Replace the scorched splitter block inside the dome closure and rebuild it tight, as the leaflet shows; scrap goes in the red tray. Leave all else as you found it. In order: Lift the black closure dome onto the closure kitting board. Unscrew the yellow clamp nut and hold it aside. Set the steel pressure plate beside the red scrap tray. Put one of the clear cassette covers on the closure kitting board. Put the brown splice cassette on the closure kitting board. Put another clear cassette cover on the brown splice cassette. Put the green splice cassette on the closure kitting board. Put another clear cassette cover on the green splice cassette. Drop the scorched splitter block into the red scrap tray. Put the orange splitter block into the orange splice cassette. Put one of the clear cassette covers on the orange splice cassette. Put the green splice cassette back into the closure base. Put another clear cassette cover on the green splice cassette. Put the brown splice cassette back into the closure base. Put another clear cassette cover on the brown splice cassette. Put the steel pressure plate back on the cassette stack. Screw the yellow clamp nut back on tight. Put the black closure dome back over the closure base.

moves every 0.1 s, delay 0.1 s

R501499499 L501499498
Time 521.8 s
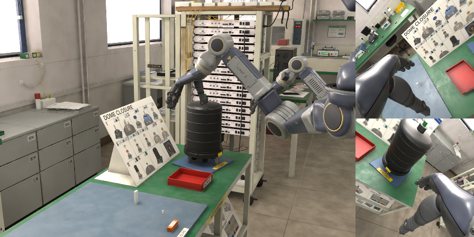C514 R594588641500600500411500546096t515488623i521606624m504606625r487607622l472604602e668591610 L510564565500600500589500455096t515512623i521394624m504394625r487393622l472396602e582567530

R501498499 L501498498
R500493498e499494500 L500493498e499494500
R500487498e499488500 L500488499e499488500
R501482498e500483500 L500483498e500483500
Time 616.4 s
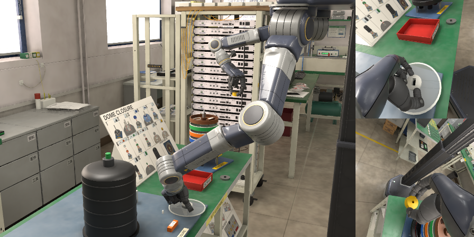C514 R570576691500600500571500429024t514525624i523564625m506564626r490542556l478542551e619504695 L510645542539591510529498404019t517477607i517431608m506455563r490457556l478459551e554558486

hold
Lt501496498i501506498
Lt500499500i500502500
Lt500501500i500499500
Rt503517496i499490497 Lt500502500i500498500
Lt500503500i500498500
hold
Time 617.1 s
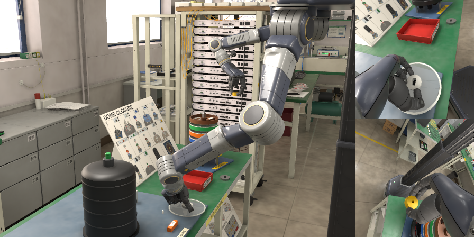C514 R570576691500600500571500429024t515525624i524564625m506563626r490542556l478542551e619504695 L510645542539592510529498404022t517479607i517429607m506455563r490457556l478459551e554558486

L501499500t499501500i499499500
L501494500i499498500
L501487500t500499500m500500501r500500501e500495492
L502478505500502500500m500501505r500503503l500501504e499492489
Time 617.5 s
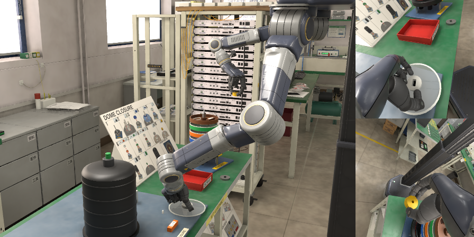C514 R570576691500600500571500429024t515525624i524564625m506563626r490542556l478542551e619504695 L510643542539592510529498404024t516480607i517427607m506455563r490457556l478459551e555557484

L504472514500504500500m500500506r500502506l500501503e497491490
L506471527500505500500m500500506r500501504l501503504
L508472538500505500500m500500505r500500503l501502503
L509473542500506500500m500501505r500500502l501501503
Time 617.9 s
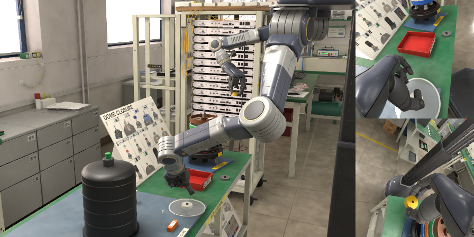C514 R570576691500600500571500429024t515525624i524564625m506563626r490542556l478542551e619504695 L512630553539592507523497403023t517479607i516427607m506456571r490460562l479461556e552554482

L509473543501506500500r500500502e480495507
L509473543501506501500r500500502l500500502e477494510
L509473543501506501500r500500502e476494513
L509472543501505500500r500500502
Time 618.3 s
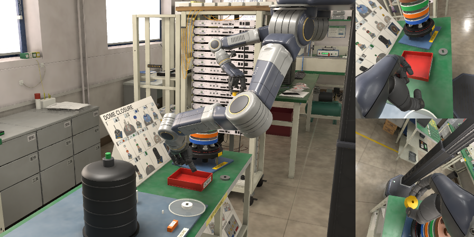C514 R570576691500600500571500429024t515525624i524564625m506563626r490542556l478542551e619504695 L516618572539592503513498401023t517479607i516427607m506457574r490460564l479462559e543552486

L509473543501505500500l500499501
L509473543501506501500
L509473542501506501500e472490526
L509472542501505500500e471488529
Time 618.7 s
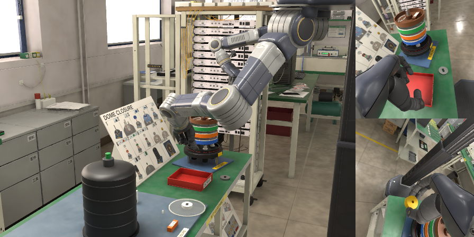C514 R570576691500600500571500429024t515525624i524564625m506563626r490542556l478542551e619504695 L519606592539592500504499400023t517479607i516427607m506457574r490460566l479461560e531548496

L509473543501505500500e473488533
Rt501517496 L509473542500506500500
L509473542501506501500
L509473543501505501500
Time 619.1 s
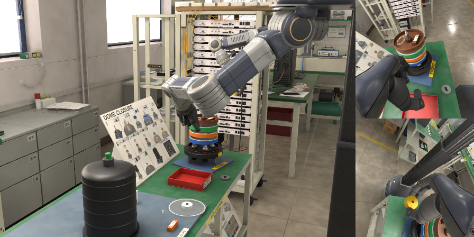C514 R570576691500600500571500429024t515525624i524564625m506563626r490542556l478542551e620504695 L523594611538592497495499400023t517479607i516427607m506457574r490460566l479461560e520543512

L509474543501505500500e483484542
L510477544501506500500e486482545
L510481545501506501500
L510488547501506501500
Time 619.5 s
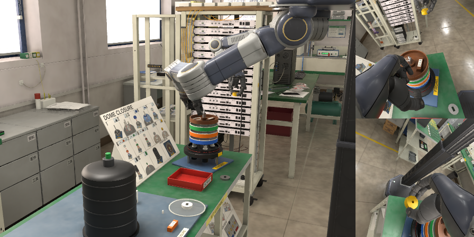C514 R570576691500600500571500429024t515525624i524564625m506563626r490542556l478542551e620504695 L527584631538592494486499401023t517479607i516427607m506457574r490460566l479461560e515535532

L510495546501505500500
L508507536501505500500
L505518524501505501500
L503523511e510503520
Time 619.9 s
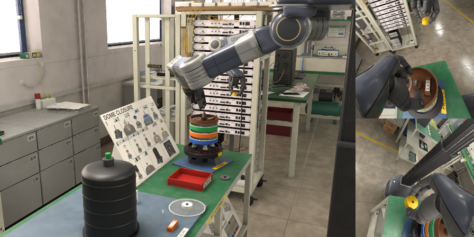C514 R571576692500600500571500429024t515525624i524564625m506563626r490542556l478542551e620504695 L531587648537592491477499403023t517479607i516427607m506457574r490460566l479461560e519534552

L501523501
L500520497
L500516497
L500512498
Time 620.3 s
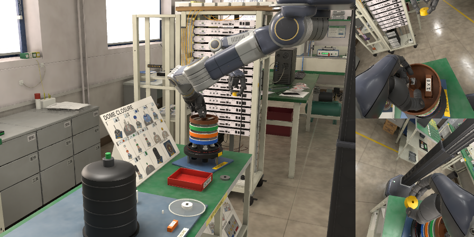C514 R570576691500600500571500429024t515525624i524564625m506563626r490542556l478542551e620504695 L531596649537593491477500403023t517479607i516427607m506457574r490460566l479461560e521537554

L501509499
L501505499
hold
hold
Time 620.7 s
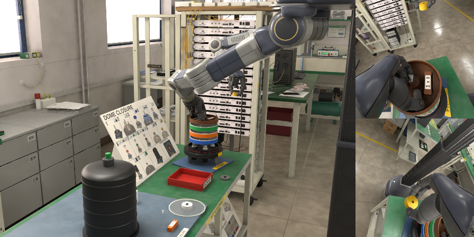C514 R570576691500600500571500429024t515525624i524564625m506563626r490542556l478542551e620504695 L531599649537593491477500403023t517479607i516427607m506457574r490460566l479461560e522538555

hold
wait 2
L501498498
hold
hold
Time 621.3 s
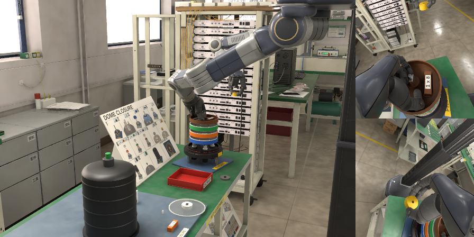C514 R570576691500600500571500429024t515525624i524564625m506563626r490542556l478542551e620504695 L531599649537593491477500403023t517479607i516427607m506457574r490460566l479461560e522538554

hold
Lt500495499i500505500
hold
Lt500496500i500505500
Li500505500
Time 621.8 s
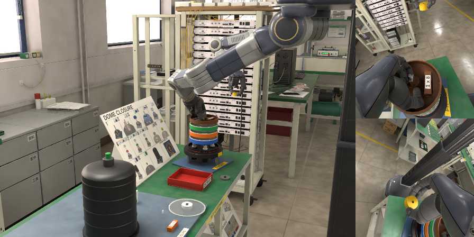C514 R570576691500600500571500429024t515525624i524564625m506563626r490542556l478542551e620504695 L531599649537593491477500403016t517475606i517432608m506457574r490460566l479461560e522538554

Lt500499500i500505500
Li500501500
Lt500499499i500502499m500500499l500500499
Lt500495498i501506497m500500497r500500497l500500497
Lt501492497i502509496l501500497
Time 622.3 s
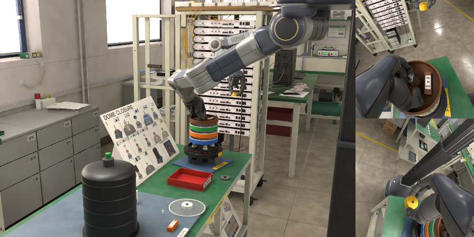C514 R570576691500600500571500429024t515525624i524564625m506563626r490542556l478542551e620504695 L531599649537593491477500403014t517474606i517434608m506457574r490460566l479461559e522538554

Lm500500497r500500497
L500495498t501491497i502510496m500500497r500500497l501499498
L500486498m500500497l500500498
L501475498m500500497r500500497l500500498
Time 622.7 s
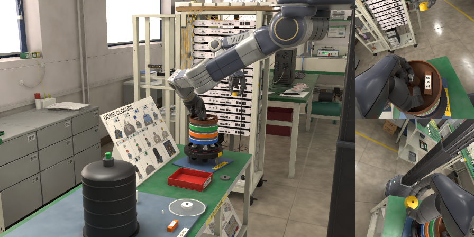C514 R570576691500600500571500429024t515525624i524564625m506563626r490542556l478542551e620504695 L531597649537593491477500403013t517473606i518434608m506456569r490460561l479460556e521537554

L501465498m500500497r500500497l500500498e490486496
L499465489500499500500e487486488
L496474474500496500500m500500497r500499498l500499498e486494470
L493486460500494500500e489502456
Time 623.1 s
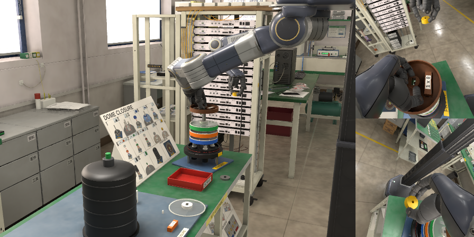C514 R570576692500600500571500429024t515525624i524564625m506563626r490542556l478542551e620504695 L530584646536593492479500402012t517473606i518434608m506456566r491460558l479460553e516532546

L492497452500493499500e494508450
L492505450500493499500m500499498r499499499l500499499e500511450
L492512451500494500500e506513452
L493518453499495500500e511514456
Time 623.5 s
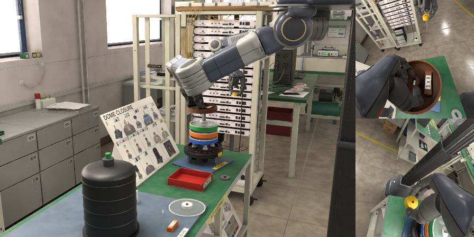C514 R570576691500600500571500429024t515525624i524564625m506563626r490542556l478542551e620504695 L526584626537593497490500401013t517473606i518434608m506456563r490458557l478459552e515537522

L493523456499494499500r500499499e516516459
L492526457500494500500e519516462
L492526457500495500500e522515464
L493527457499494500500e524513467
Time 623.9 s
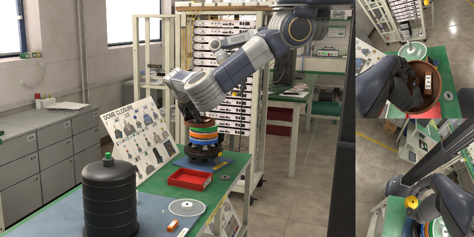C514 R570576691500600500571500429024t515525624i524564625m506563626r490542556l478542551e620504695 L522594607537593500499500400013t517473606i518434608m506455562r490458556l478458551e524544504

L493527457499494500500e525512469
L493527457500494500500e526511472
L493527458500494500500e527509475
L493526458500494500500e527508479
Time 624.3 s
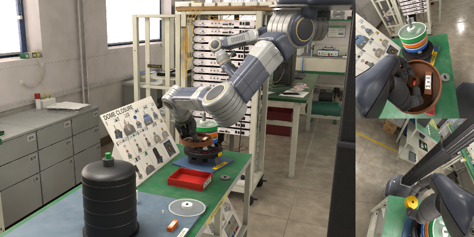C514 R570576691500600500571500429024t515525624i524564625m506563626r490542556l478542551e620504695 L519607588537593504509500400013t517473606i518434608m506455562r490458556l478458551e537550490

L493527457499494500500e526507482
L493527457499494500500e524506485
L493527458500494500500e523506488
L493527458500494500500e521505491
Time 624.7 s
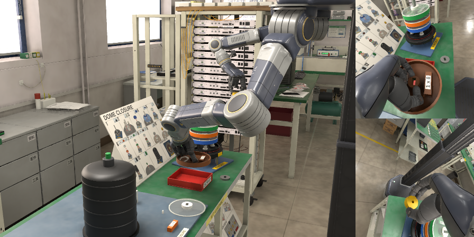C514 R570576691500600500571500429024t515525624i524564625m506563626r490542556l478542551e619504695 L515619569537593507519500402013t517473606i518434608m506455562r490458556l478458551e549553483

L493526458499494500500
L493523462499495500500
L495520470500496500500
L497513480500497500500
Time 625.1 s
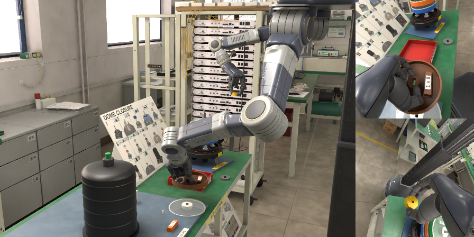C514 R570576691500600500571500429024t515525624i524564625m506563626r490542556l478542551e619504695 L512630552536593510527500404013t517473606i518434608m506455562r490458556l478458551e556555481

Rt500517495i498489496m500494497
L501500498
hold
hold
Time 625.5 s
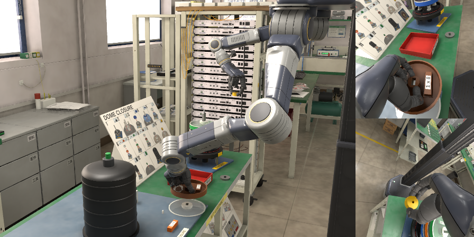C514 R570576691500600500571500429024t513525624i524563625m506564625r490542556l478542551e619504695 L511633549536593511529500404013t517473606i518434608m506455562r490458556l478458551e557555481

hold
Rt503517496m500494498
L500499501
hold
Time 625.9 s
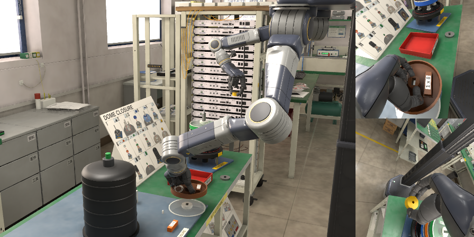C514 R570576691500600500571500429024t513525624i524563625m506564625r490542556l478542551e619504695 L511633549536593511529500404013t517473606i518434608m506455562r490458556l478458551e557555481

L501500500
Rt503515497i498491498m500495499r499501500
Rt503512498i498493498m500496499
L501500499
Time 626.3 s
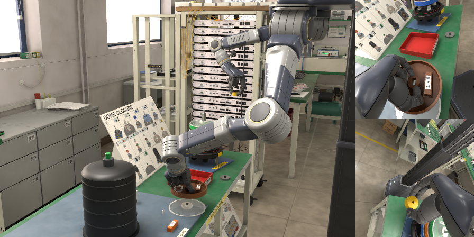C514 R570576691500600500571500429024t514525624i523563625m506564626r490543556l478542551e619504695 L511633549536593510529500404013t517473606i518434608m506455562r490458556l478458551e557555481

L500502493
L498505487499499499500
L497509484
L498511485499499499500
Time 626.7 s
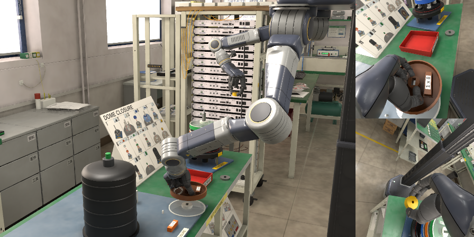C514 R570576691500600500571500429024t515524625i523564625m506564626r490543556l478542551e619504695 L510635545537592510530499404013t517473606i518434608m506455562r490458556l478458551e557556481

L499511490
L500511495e495501504
L501509498e496501503
L501507499e497502503
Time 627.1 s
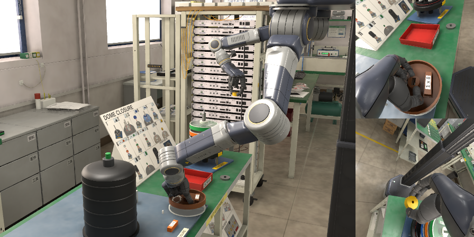C514 R570576691500600500571500429024t515524625i523564625m506564626r490543556l478542551e619504695 L510640542538592510530498405013t517473606i518434608m506455562r490458556l478458551e556556482

hold
hold
hold
L500500499t501496499i501506498
Lt500499500i500501500
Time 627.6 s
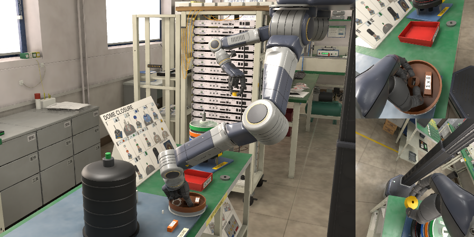C514 R570576691500600500571500429024t515524625i523564625m506564626r490543556l478542551e619504695 L510642542537592510530498405013t517473606i518434608m506455562r490458556l478458551e556557483

Lt500502500i500498500
Rt500512497 Lt499503500i499497500
Lt499504500i499496500
Lt499507500i499492500m500501503r500501502l500501501
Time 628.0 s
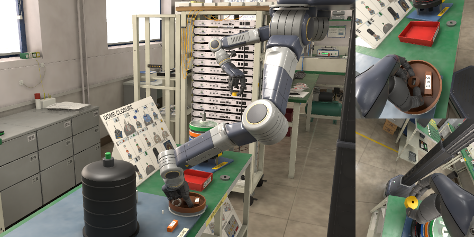C514 R570576691500600500571500429024t515524624i523564625m506564626r490543556l478542551e619504695 L509642542537592510530498405017t517475607i518432608m506455562r490458556l478458551e556557483

Lt499506500m500501506r500503503l500500503
Lm500500506r500501506l500501504
Lm500500506r500501504l501503504
Li499499500m500500506r500500503l501502504
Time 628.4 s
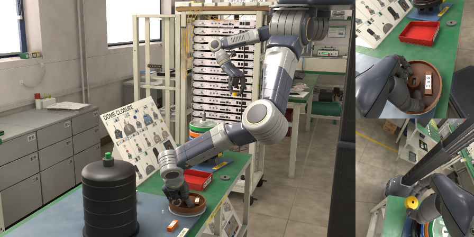C514 R570576691500600500571500429024t514524624i523564625m506564626r490543556l478542551e619504695 L509642542537592510530498405026t516482607i517424608m506456569r490460561l478459555e556557483

L501496499r500500502l501501504
L501491499r500500502l500500502
L502483503501501500500m500500501r500500502l500500502
L503475509501503500500r500500502
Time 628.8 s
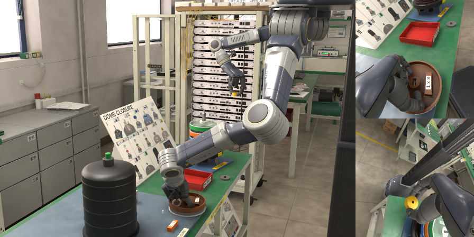C514 R570576691500600500571500429024t514524624i523564625m506564626r490543556l478542551e619504695 L509639542537592510530498405027t516482607i516424608m506456574r490460564l479461559e557556481

L505472519500504500500r500500502
L507473532500505500500e487492498
L508474541500506500500e482493503
Rt502513498 L509475543500506500500e480495508
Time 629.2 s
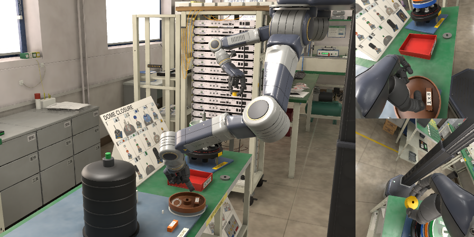C514 R570576691500600500571500429024t514524624i523564625m506564626r490543556l478542551e619504695 L512627553538592507523498403027t516482607i516424608m506457574r490460566l479461560e552553480

L509475543501506500500e479496510
L509475543501506501500e476496513
L509475543501505501500e475496516
L509474543501505500500
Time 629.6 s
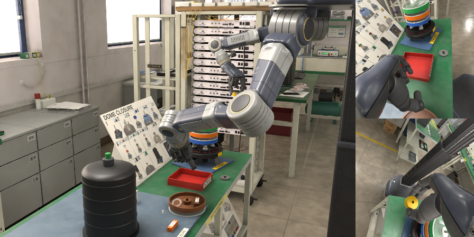C514 R570576691500600500571500429024t514524625i523564625m506564626r490543556l478542551e619504695 L516616572538593504514499401027t516482607i516424608m506457574r490460566l479461560e542550485

L509475542500506500500
L509475542500506500500
L509475543501506500500e472491528
L509475543501505500500e472489531
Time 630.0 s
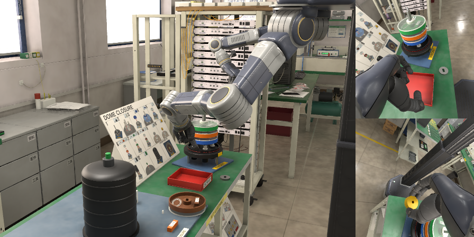C514 R570576691500600500571500429024t514524625i523564625m506564626r490543556l478542551e619504695 L520605591538592500505498400027t516482607i516424608m506457574r490460566l479461560e530547497

L509474542501505500500e475489534
L509474542501506501500e477488536
L509475542501506501500e479486539
L509475542501505500500e482486541
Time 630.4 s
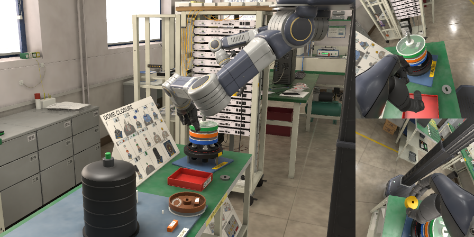C514 R570576691500600500571500429024t514524625i523564625m506564626r490543556l478542551e620504695 L523594611538593497496499400027t516482607i516424608m506457574r490460566l479461560e519541513

L509477543501505500500e486486543
L509480544501505500500e490486547
L510485546501505500500e495487550
L510491547501506501500e500488553
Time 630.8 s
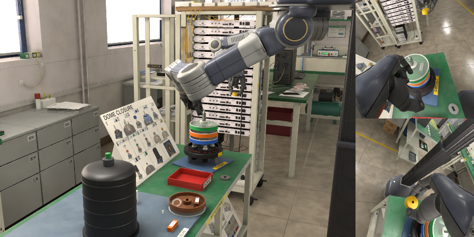C514 R570576691500600500571500429024t514524625i523564625m506564626r490543556l478542551e620504695 L527584631538592495488499401027t516482607i516424608m506457574r490460566l479461560e515535534

L509500542501506501500e506492550
L508512533501506500500
L505523520501504500500
L502529507
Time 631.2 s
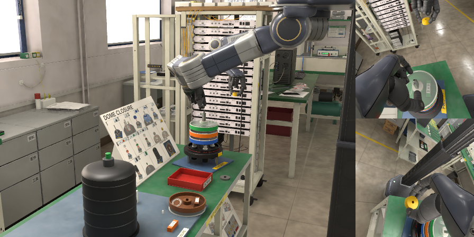C514 R570576692500600500571500429024t514524625i523564625m506564626r490543556l478542551e620504695 L531587648537592491478500402027t516482607i516424608m506457574r490460566l479461560e519534553

L500529499
L500525497
L500519497
L500514498
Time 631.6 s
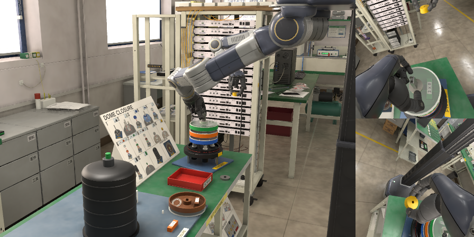C514 R570576691500600500571500429024t514524625i523564625m506564626r490543556l478542551e620504695 L531599649537593492478500403027t516482607i516424608m506457574r490460566l479461560e523539555

L501508499
hold
hold
hold
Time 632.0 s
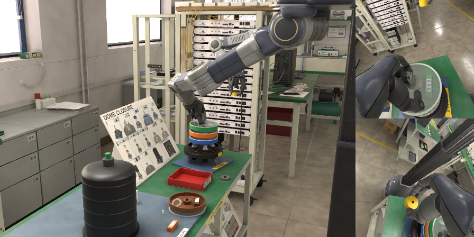C514 R570576691500600500571500429024t514524625i523564625m506564626r490543556l478542551e620504695 L531602649537593492478500402027t516482607i516424608m506457574r490460566l479461560e524539555

Li500500499
L500500498t501496500i501505500
Rt502513497i500493498 Lt501495500
L501500498i501505500
Li500505500
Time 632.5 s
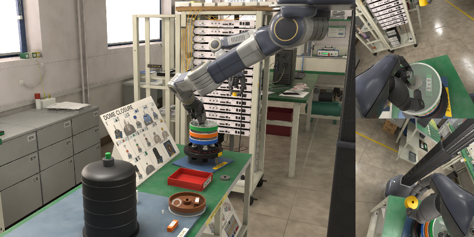C514 R570576691500600500571500429024t515524625i524564625m506564626r490543556l478542551e620504695 L531602649537593492478500402021t517479607i517428608m506457574r490460566l479461560e524539555

Lt499503500i500502500
Lt499501499i500502499l500500499
Lt500497499i501504498m500500497r500500497l501500498
Lt500494499i501506498l501500497
L501498498t500496500i501504499m500500497r500500497
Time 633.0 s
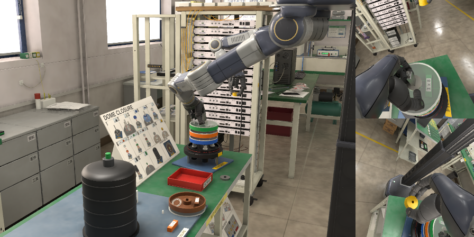C514 R570576691500600500571500429024t515525625i524564625m506564626r490543556l478542551e620504695 L531602649537593492478500402020t517478606i517431607m506456572r490460564l479461558e524540555

L501494499m500500497r500500497l501500497
L501488499t500498499m500500497r500500497e495492501
L501480498i500504499m500500497r500500497l500500498
L501474498m500500497r500499498l500499499
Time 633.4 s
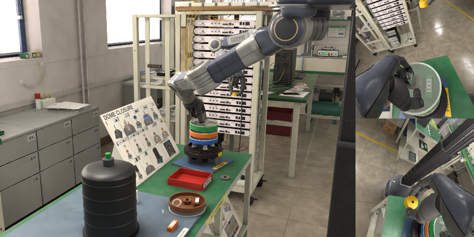C514 R570576691500600500571500429024t515525625i524564625m506564626r490543556l478542551e620504695 L531599649537593492478500402019t516477607i517431607m506456569r490460561l480461555e521537554

L501468498l500499499
L500465496t501497499i501505498m500499498r500499499l500499499
L497471481500497500500t500497499i501506498m500499498r499499498l500499498
L493480463500494500500t500496499m500499498e486498458
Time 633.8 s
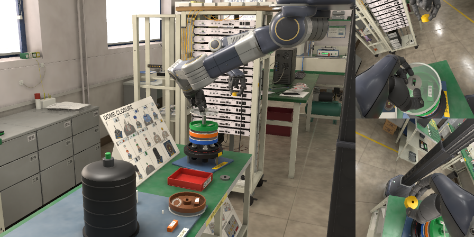C514 R570576691500600500571500429024t515525625i524564625m506564626r490543556l478542551e620504695 L531585648536593492478500402019t517477606i517431607m506456566r490459559l479460554e517533548

L491492451500493500500t500495498i501507498m500500498r500499498l500499498e490504447
L491502446500493500500i501508498e498510445
L491511446500493499500m500500499r500499499l500499499e505514447
L491518449500493499500i501508497r499499499e511515450
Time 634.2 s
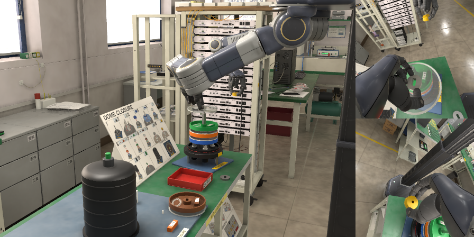C514 R570576691500600500571500429024t515525625i524564625m506564626r490543556l478542551e620504695 L527583627537593497490501401019t517477607i517431608m506455563r490458557l478459551e515537523

L492523451500494499500e517516454
L492526452499494500500e521516458
L492528453499494500500e524516461
L492528453500494500500e527514463
